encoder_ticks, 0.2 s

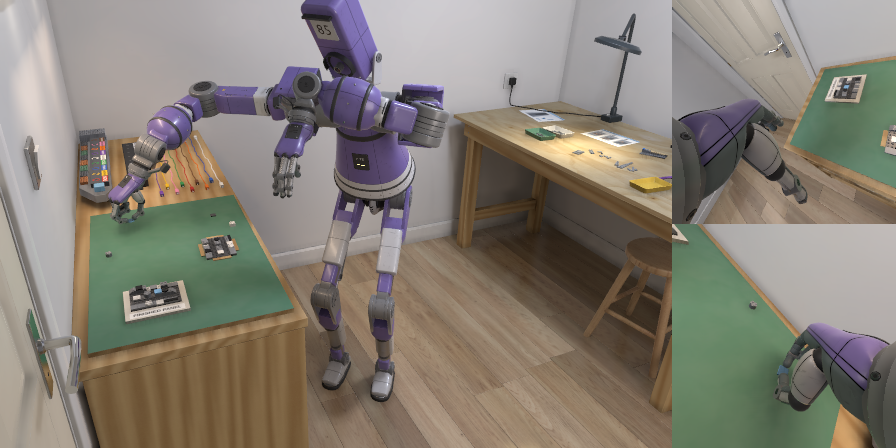R joints 93 92 -77 92 66 -44 42, 473 -569 32, 0 0 -100, 88 -48 0, 4, tips 18 33 106, 18 59 108, 7 44 66, -10 41 58. L joints 132 16 -78 99 66 -98 79, 532 -39 250, 0 0 -100, -100 0 0, 96, tips 15 12 123, 21 -106 124, 4 -106 125, -13 -107 122. Torso joints 364. Base. Camera 1662 457 766, -84 -28 -46, -31 95 0
3107,3093,1167,3094,2799,1549,2523,4,18,33,106,18,59,108,7,44,66,-10,41,58,3553,2232,1164,3175,2800,933,2942,96,15,12,123,21,-106,124,4,-106,125,-13,-107,122,364,0,0,2048

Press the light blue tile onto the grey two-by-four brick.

3108,3093,1169,3096,2801,1546,2521,0,18,36,104,19,55,105,7,45,63,-10,42,56,3553,2232,1164,3176,2800,933,2942,96,15,12,123,21,-106,124,4,-106,125,-13,-107,122,364,0,0,2048
